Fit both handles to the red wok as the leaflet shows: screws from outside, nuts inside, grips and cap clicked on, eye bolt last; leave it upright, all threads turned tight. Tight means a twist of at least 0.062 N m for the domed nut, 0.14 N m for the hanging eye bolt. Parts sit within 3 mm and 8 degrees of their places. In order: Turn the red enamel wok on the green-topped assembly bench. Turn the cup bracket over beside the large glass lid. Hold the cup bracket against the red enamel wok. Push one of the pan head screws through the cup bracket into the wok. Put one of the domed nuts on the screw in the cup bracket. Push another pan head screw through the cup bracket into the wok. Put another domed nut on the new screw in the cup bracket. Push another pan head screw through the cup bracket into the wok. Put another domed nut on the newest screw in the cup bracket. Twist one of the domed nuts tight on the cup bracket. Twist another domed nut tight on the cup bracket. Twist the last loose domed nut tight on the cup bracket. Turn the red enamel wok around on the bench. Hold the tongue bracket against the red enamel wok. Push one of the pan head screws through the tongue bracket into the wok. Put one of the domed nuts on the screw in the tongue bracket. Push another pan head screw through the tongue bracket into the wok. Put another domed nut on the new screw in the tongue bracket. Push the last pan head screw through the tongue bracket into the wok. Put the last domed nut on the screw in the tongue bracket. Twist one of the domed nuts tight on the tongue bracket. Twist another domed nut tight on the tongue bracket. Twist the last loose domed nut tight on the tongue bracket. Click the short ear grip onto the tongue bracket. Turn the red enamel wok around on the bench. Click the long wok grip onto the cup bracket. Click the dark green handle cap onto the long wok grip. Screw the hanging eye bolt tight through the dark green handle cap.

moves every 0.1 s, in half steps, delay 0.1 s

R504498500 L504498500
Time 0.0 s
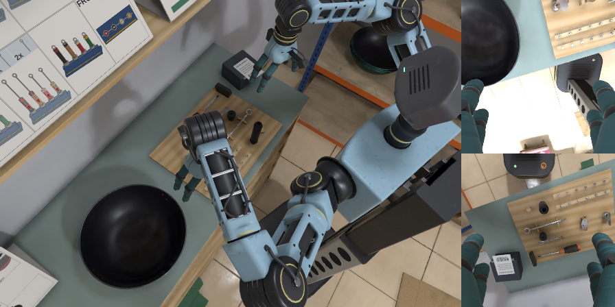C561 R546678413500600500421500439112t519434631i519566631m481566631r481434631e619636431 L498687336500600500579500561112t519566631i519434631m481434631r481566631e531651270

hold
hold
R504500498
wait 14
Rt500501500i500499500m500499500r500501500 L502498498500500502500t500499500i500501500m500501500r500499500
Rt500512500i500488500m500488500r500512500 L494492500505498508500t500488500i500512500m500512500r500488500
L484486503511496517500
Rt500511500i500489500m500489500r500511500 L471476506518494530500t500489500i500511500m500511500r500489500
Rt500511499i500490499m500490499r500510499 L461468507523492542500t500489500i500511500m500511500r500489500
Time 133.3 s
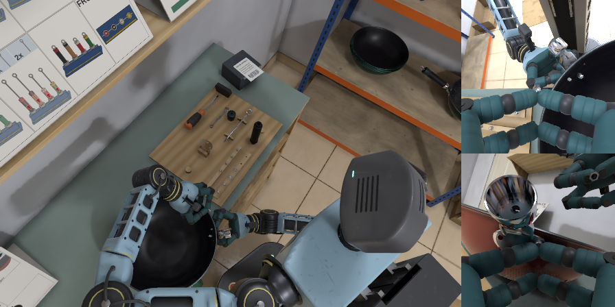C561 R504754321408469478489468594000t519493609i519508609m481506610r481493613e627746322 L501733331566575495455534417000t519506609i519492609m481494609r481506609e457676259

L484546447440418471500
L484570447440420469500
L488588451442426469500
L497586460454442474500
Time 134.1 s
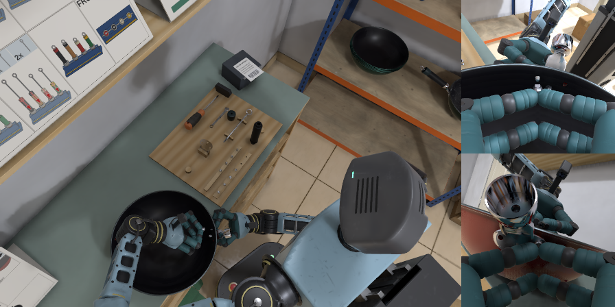C561 R504754321407469478489468594000t519493609i519508609m481506610r481493613e627746322 L498750317582556514527483405000t519506609i519492609m481494609r481506609e460682244

L512504501
hold
hold
hold
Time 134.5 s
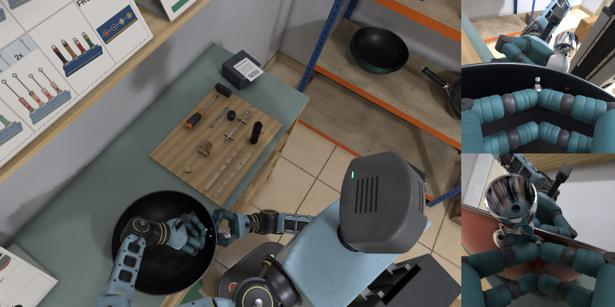C561 R504754321407469478489468594000t519493609i519508609m481506610r481493613e627747322 L500753317582555514530481406000t519506609i519492609m481494609r481506609e460682245

L504500500
L508502501498500502500e498494506
L512504501e495488512
L514504501
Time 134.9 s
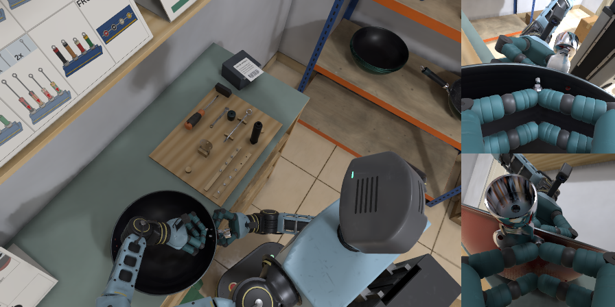C561 R504754321407469478489468594000t519493609i519508609m481506610r481493613e627746322 L501753317582556514529481406000t519506609i519492609m481494609r481506609e460682245

L510502501498500500500
hold
hold
hold
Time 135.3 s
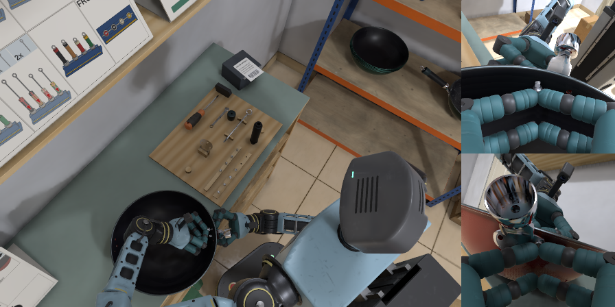C561 R504754321408469478489468594000t519493609i519508609m481506610r481493613e627746322 L502754318582556514530480407000t519506609i519492609m481494609r481506609e459681246

L506502500
L508502501
L508502501
L506502500
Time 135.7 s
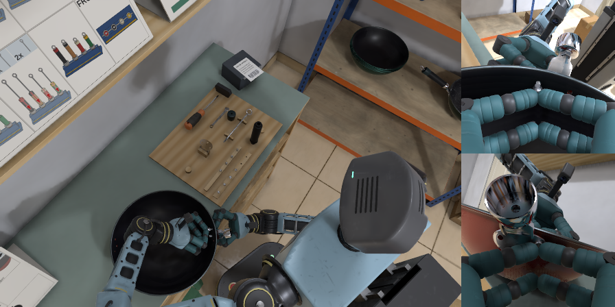C561 R504754321408469478489468594000t519493609i519508609m481506610r481493613e627746322 L502754318582556514530479407000t519506609i519492609m481494609r481506609e459681247

L506502498
hold
L506502498498504500500
L506502500498506500500
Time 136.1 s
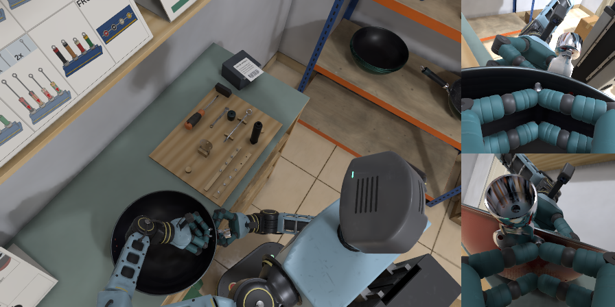C561 R504754321407469478489468594000t519493609i519508609m481506610r481493613e627746322 L503754318582556514530479407000t519506609i519492609m481494609r481506609e459681247

L506500500496508498500
L506500502494510498500
L506500500494510496500
L506500502500512498500
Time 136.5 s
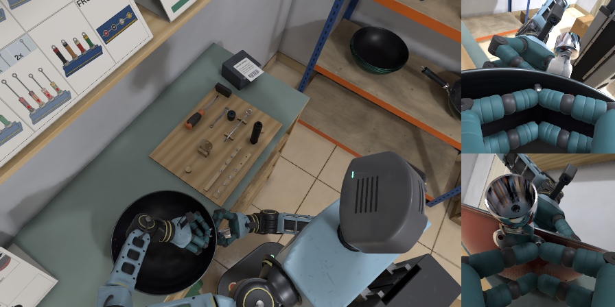C561 R504754321407469478489468594000t519493609i519508609m481506610r481493613e627746322 L504755318583555509526477406000t519507609i519493609m481494609r481506609e458681250

L503500508537524509500
L503500514579538520500
L502496520612548527500
L502492522628554530500
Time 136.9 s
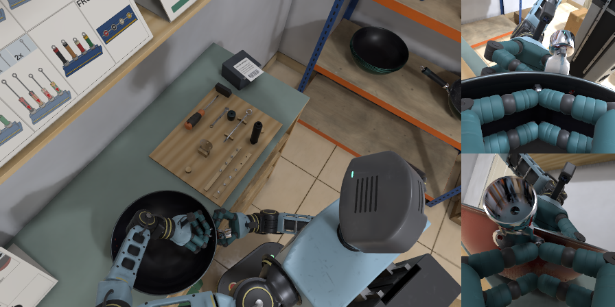C561 R504755322408469478489468594000t519493609i519508609m481506610r481493613e627746322 L504755319582556508515492401000t519507609i519493608m481494609r481506609e458681251

R500498498 L502490520634554533500
L505486518636554533500
L507482517638552529500
L509480513638552527500
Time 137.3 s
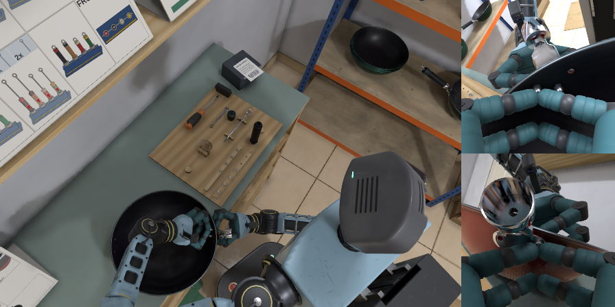C561 R505755321408469478489468594000t519493609i519508609m481506610r481493613e627746322 L503754322578558523487551415000t519507609i519493609m481494609r481506609e460683242

Rr500502500 L509478509641554523500
Ri500496497 L512478503641556519500
L512478499641558517500e494516520
Rr500502500 L512478495639560517500
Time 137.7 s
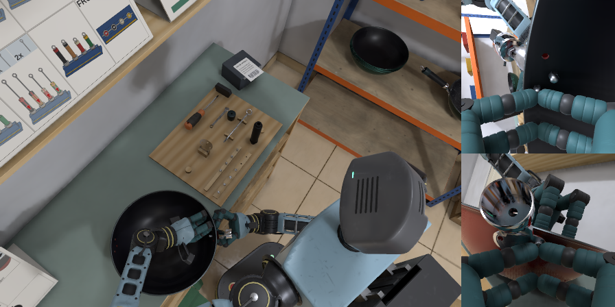C561 R505755321408469478489468594000t519493609i519508609m481506610r481493613e627746322 L504750325580545540460590481000t519507609i519493609m481494609r481506609e462685238

Rm500497498r500502500 L513480491639562519500
Ri500495497r500502501 L513484487637564521500
L513486483637566523500
L514490481634564527500
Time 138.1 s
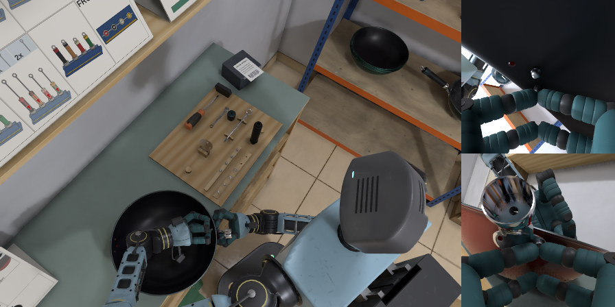C561 R504755321407469478489468594000t519493609i519508609m481506610r481493615e627746322 L506746323592521534460562568000t519506609i519493609m481494609r481506609e461689244

L512494479634562529500
L510500477634560531500e496510526
L506504476635562523500e496508530
L504508478633564517500e495512538
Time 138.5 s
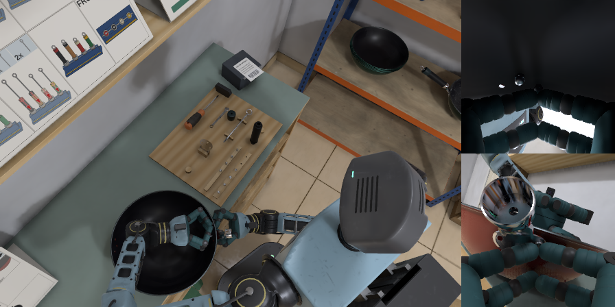C561 R504755321407469478489468594000t519493609i519508609m481505610r481493616e627746322 L508745320597518514487492599000t519506609i519492609m481494609r481506609e460692249

L500512480632570511500
L497514484630570511500
Rm500498499r500502500 L497518486631568513500
L497520490631562517500
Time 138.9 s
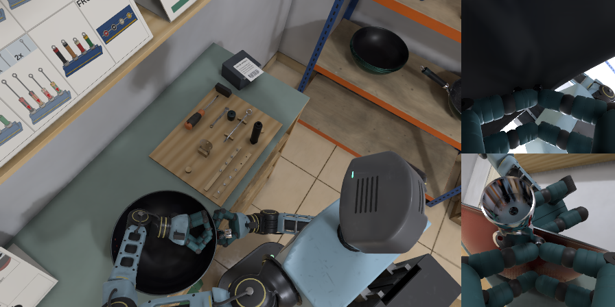C561 R504755321408469478489468594000t519493609i519508609m481505609r481493616e627746322 L507747316597523493522428566000t519506609i519492609m481494609r481506609e459694255

L496520494633560519500
Rm500498499r500502501 L494520500633556517500
Ri500496498 L496520504635552515500e502490472
Rm500498499 L495520508630546511500e505490462
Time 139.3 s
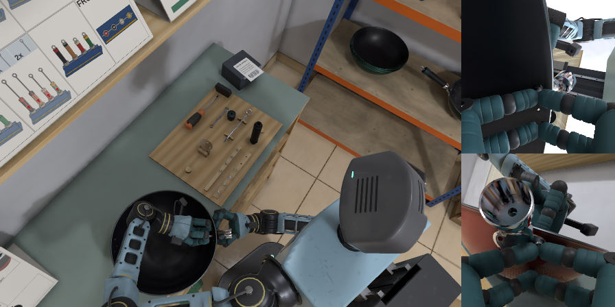C561 R505755321408469478489468594000t519493609i519508609m481504609r481493617e627746322 L506750314591538485539408502000t519507609i519493609m481494609r481506609e459694254

L497514508596532508500e505492468
L500508504556518505500e504496480
Le500496494
hold
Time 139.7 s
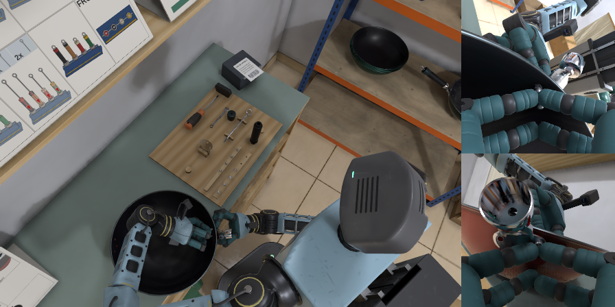C561 R504755321408469478489468594000t519493609i519508609m481504609r481493619e627746322 L505753316586551494536432436000t519507609i519493609m481494609r481506609e460693249

L504500500
hold
hold
Rt500502499i500498499r500501500
Rt500499500i500499500m500501500r500500499
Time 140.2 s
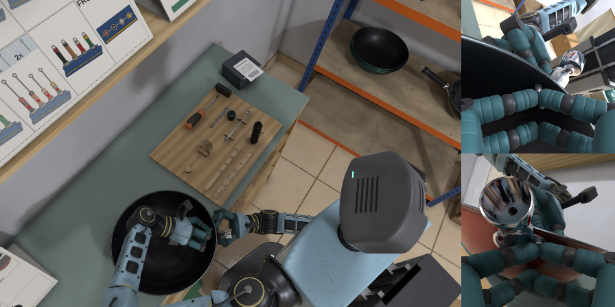C561 R504755321408469478489468594000t519493609i519508609m481504609r481493619e627746322 L505753316585552495536435434000t519507609i519493609m481494609r481506609e460693249

Rt500498500i500502500m500502500r500498500
Rt500495500i500505500m500505500r500495499
Rt500491500i500510500m500510500r500487497
Rt500493500i500510500r500491494
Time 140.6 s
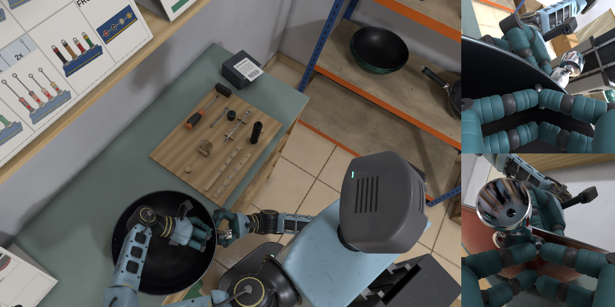C561 R504754321408469478489468594005t519490609i519511609m481506609r481490618e627746322 L505753316585552495536435434000t519507609i519493609m481494609r481506609e460693249

Rt500497500i500503500r500496493
Ri500499500r500501494
Rt500500501r500502496
hold
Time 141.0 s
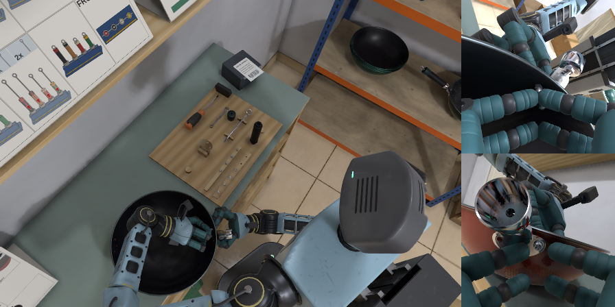C561 R504754321407469478489468594014t519485608i519516609m481514609r481484611e627746322 L505753316585552495536435434000t519507609i519493609m481494609r481506609e460693249

R506500500t500500501
R510502501
R516504503r500500499
R522508504
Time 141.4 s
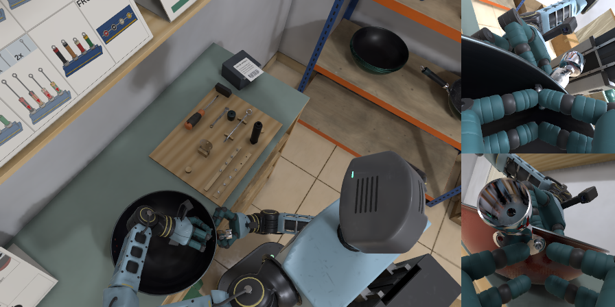C561 R505755321407469478489468594013t519485609i519515609m481514609r481485610e627746322 L505753316585552495536435434000t519507609i519493609m481494609r481506609e460693249

R522508504
R516506503
R510502503500500502500
hold
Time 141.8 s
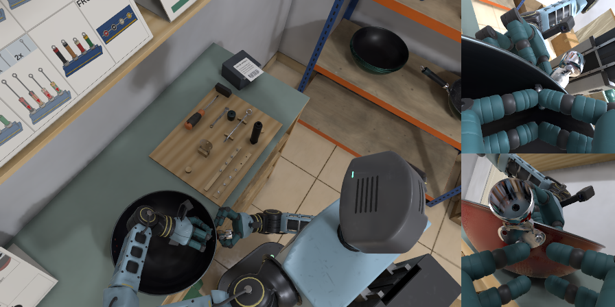C561 R507756322407469478489468594013t519485610i519515609m481514609r481485609e629746321 L505753316585552495536435434000t519507609i519493609m481494609r481506609e460693249

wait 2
Lt500497498i500504497
Lt500499499i500501499m500501499r500499499
Lt500501500i500499500m500498500r500502500
Lt500504500i500497500m500496500r500504500
Lt500506500i500494500m500494500r500506500
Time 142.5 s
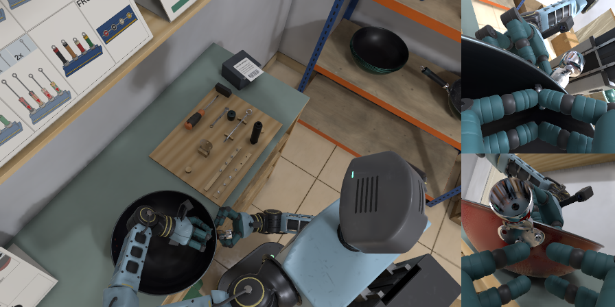C561 R508756322408468478489468594013t519485610i519515609m481514609r481485609e629746321 L505753316585552495536435434000t519507609i519492609m481493609r481507609e460693249

Lt500517500i500484500m500484500r500515500
Lt500517502i500483502m500483502r500517502
hold
hold
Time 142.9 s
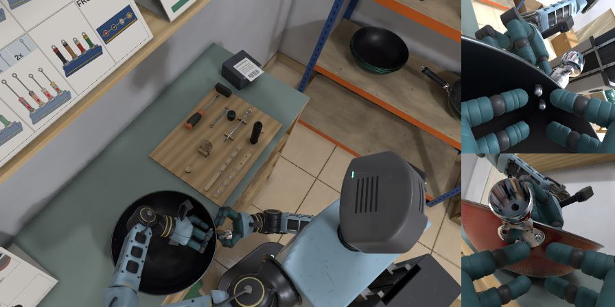C561 R508756322408468478489468594013t519485610i519515609m481514609r481485609e629746321 L505753316585552495536435434025t519521610i519480609m481481610r481519609e460693249

hold
hold
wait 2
L496496498
L490492497
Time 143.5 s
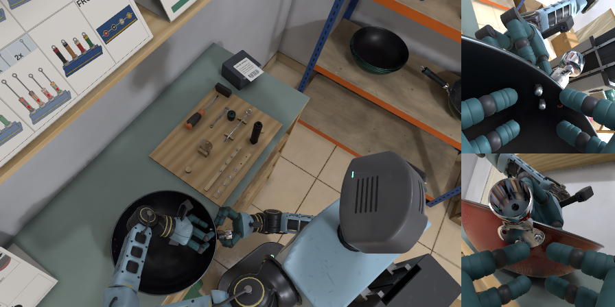C561 R508756322408468478489468594013t519485610i519515609m481514609r481485609e629746321 L505753316585552495536435434037t519527611i519474610m481474611r481526611e460693249

L482484495496496500500
L481474492488490501500
L493456493466476501500
L508436495444460503500
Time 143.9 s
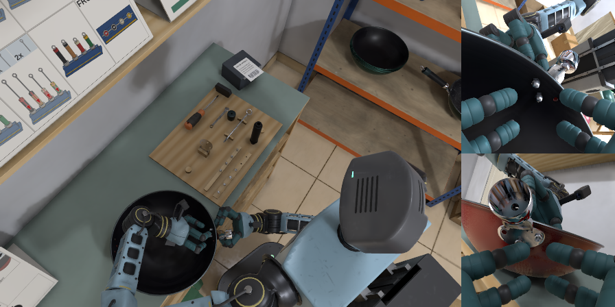C561 R508756322408468478489468594013t519485610i519515609m481514609r481485609e629746321 L502751315585552496538432437037t519527611i519474611m481474611r481526611e460692248

L524424498423446504500
L534420499411436503500
L538428497406430500500
L540440497404428498500
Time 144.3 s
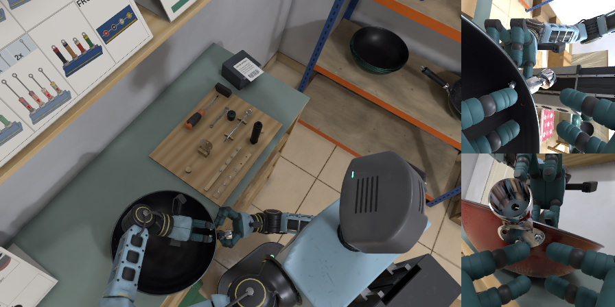C561 R508756322408468478489468594013t519485610i519515609m481514609r481485609e629746321 L505739315585553500552416482037t519527611i519474611m481474611r481526611e461687243

L540458497404428496500
L540476499404428492500
L540496499402428490500
L542512499403428488500
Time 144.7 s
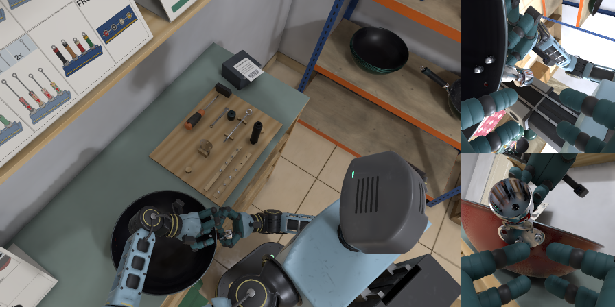C561 R508756322408468478489468594013t519485610i519515609m481514609r481485609e629746321 L511733315585553506544423547037t519527611i519474611m481474611r481526611e462684238

L540528499403428486500
L538540499407430484500
L534540499421440486500
L526536498437452487500
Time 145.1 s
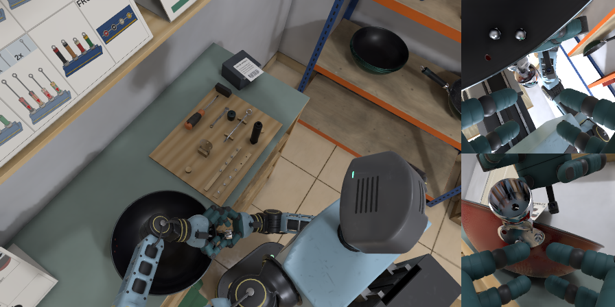C561 R508756322408468478489468594013t519485610i519515609m481514609r481485609e629746321 L516736315585551511516454587037t519527611i519474611m481474611r481526611e463685236

L518522499460470493500
hold
hold
hold
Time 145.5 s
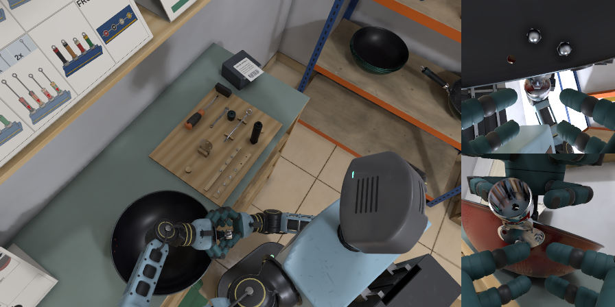C561 R508756322408468478489468594013t519485610i519515609m481514609r481485609e629746321 L520741315585550515494480598037t519527611i519474611m481474611r481526611e463686236

hold
L506502498500500500500
L510504499498500500500
L516508499496500498500
L520512502496500498500
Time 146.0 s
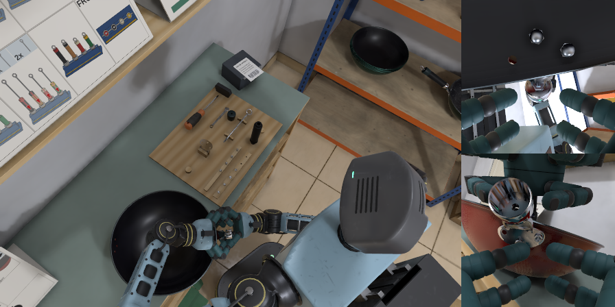C561 R508756322408468478489468594013t519485610i519515609m481514609r481485609e629746321 L520742315586550515493481598037t519527611i519474611m481474611r481526611e463686236

L522512502496500498500
L520510502
L518508501
L514506501
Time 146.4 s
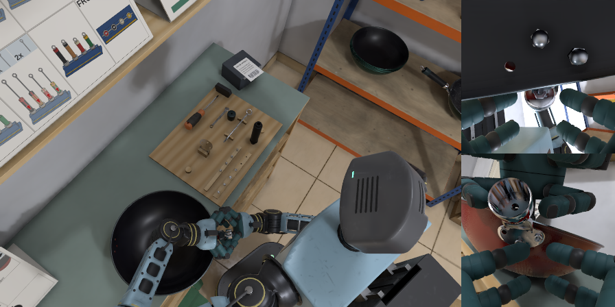C561 R508756322408468478489468594013t519485610i519515609m481514609r481485609e629746321 L523743315586549514493483598037t519527611i519474611m481474611r481526611e463687238

hold
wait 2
Lt500497498i500503498m500503498r500497498
hold
Lt500497499i500504499m500503499r500496499
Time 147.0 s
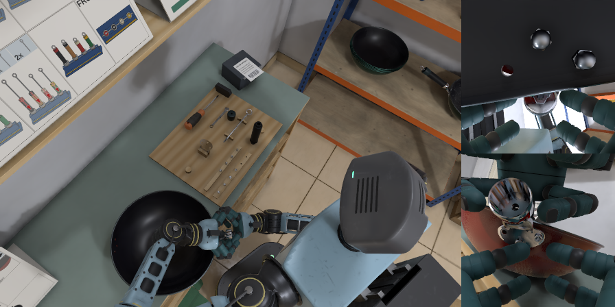C561 R508756322408468478489468594013t519485610i519515609m481514609r481485609e629746321 L524744315586549514493483598037t519527611i519474611m481474611r481526611e462688239

Lt500496500i500505500m500504500r500495500
Lt500495500i500505500m500505500r500495500
Lt500495500i500505500m500505500r500495500
Lt500495500i500505500m500505500r500495500
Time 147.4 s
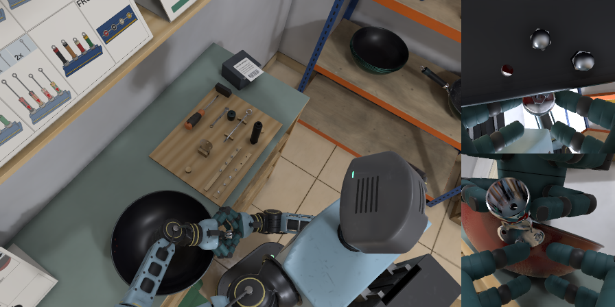C561 R508756322408468478489468594013t519485610i519515609m481514609r481485609e629746321 L524744315586549514493483598025t519521610i519480609m481479609r481520609e462688239

Lt500500499i500500499m500505500r500495500
Li500500499m500505500r500495500
Lm500505500r500495500
Lm500505500r500495500
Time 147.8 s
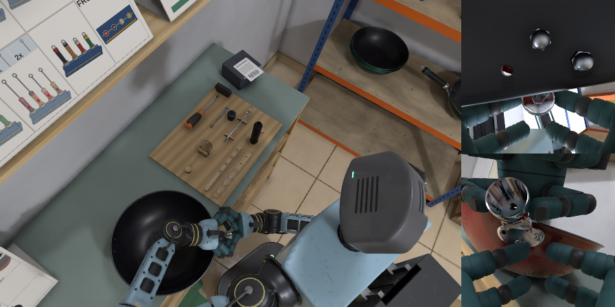C561 R508756322408468478489468594013t519485610i519515609m481514609r481485609e629746321 L524744315586549514493483598025t519520610i519479610m481484609r481515609e462688239

Lm500505500r500495500
Lm500505500r500495500
Lm500505500r500495500
Lm500505500r500495500
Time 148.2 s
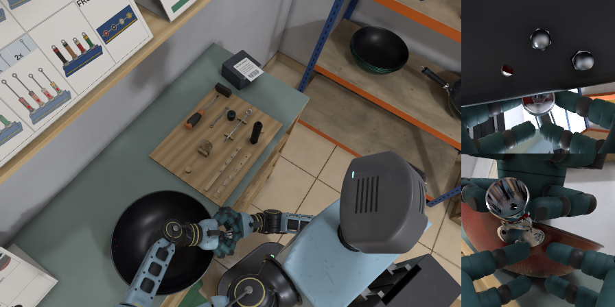C561 R508756322408468478489468594013t519485610i519515609m481514609r481485609e629746321 L524744315586549514493483598025t519521609i519479609m481491609r481509609e462688239

Lm500501499r500500499
Lt500494497i500509495m500506495r500494495
Lt500489493i500516489m500512488r500488488
Lt500487490i500520485m500516484r500484484
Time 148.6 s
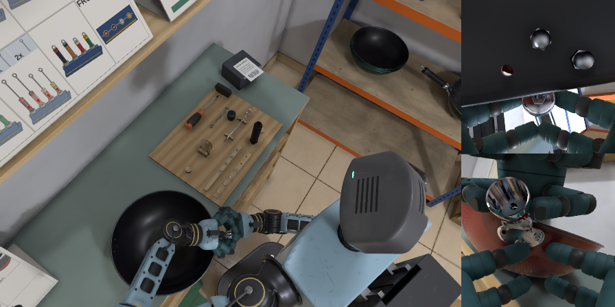C561 R508756322408468478489468594013t519485610i519515609m481514609r481485609e629746321 L524744315586549514493483598024t519520609i519480609m481493609r481507608e462688239

Lt500488491i500518486m500514486r500486486
Lt500488492i500518486m500514487r500486487
Lm500514488r500486488
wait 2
R514498503 L502498502496498500500
R527494508e527498510 L500496504492496497500
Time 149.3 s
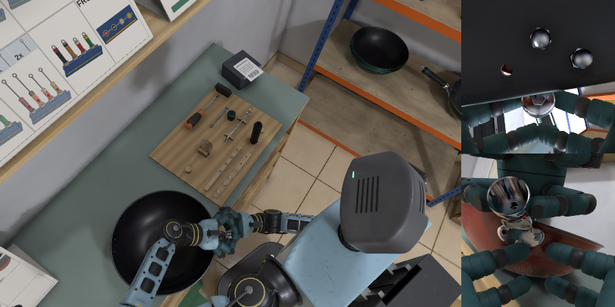C561 R508756322408468478489468594013t519485610i519515609m481514609r481485609e629746321 L525744315586549514493483598020t519518607i519482608m481495607r481505606e462688239

R544482522500496500500 L500494506486494495500
R557466537502492502500 L499494510483492493500
R564444557502484504500 L501494512481492490500e493498517
R566428574504480506500 L499494512479490490500
